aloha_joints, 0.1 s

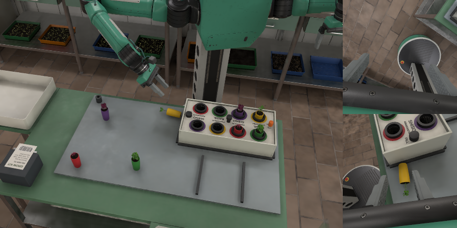R joints 77 109 -89 134 -60 46 -53, 367 -366 156, 33 62 -71, 88 -48 -1, 45. L joints 108 70 -76 126 -65 111 -119, 397 330 339, 0 0 -100, 0 -100 0, 110. Torso joints 654. Base. Camera 1403 -512 1110, -68 12 -73, 17 99 1
[1.891, 1.230, -1.325, 2.196, -1.142, 1.937, -2.081, 1.00, 1.341, 1.900, -1.558, 2.343, -1.047, 0.801, -0.924, 0.41, 0.654, 0.000, 0.000, 0.000]

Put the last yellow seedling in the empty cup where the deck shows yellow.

[1.890, 1.230, -1.325, 2.196, -1.143, 1.938, -2.081, 1.00, 1.284, 1.865, -1.652, 2.315, -1.078, 0.695, -1.008, 0.41, 0.654, 0.000, 0.000, 0.000]
